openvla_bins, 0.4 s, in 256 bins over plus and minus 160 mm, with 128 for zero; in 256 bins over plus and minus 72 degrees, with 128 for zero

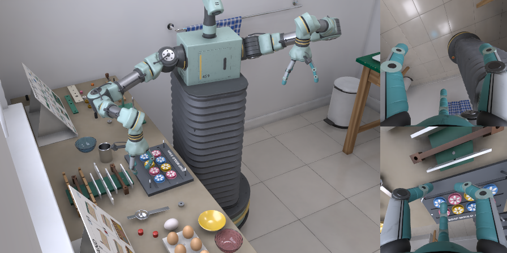R -213 170 1731, 2 83 56, 35 -53 77, 48, tips 0 -32 146, 28 16 147, -28 16 146. L 468 -220 1814, 1 82 57, -79 35 -50, 142, tips 0 82 147, 71 -41 147, -71 -41 147. Base. Camera 1200, -1 -83 -56

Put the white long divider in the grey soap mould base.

48 139 117 129 170 156 87 128 128 128 128 128 128 128 128 128 128 128 128 128 128 128 255 128 128 128 128 128 128 128 128 128 128 128 128
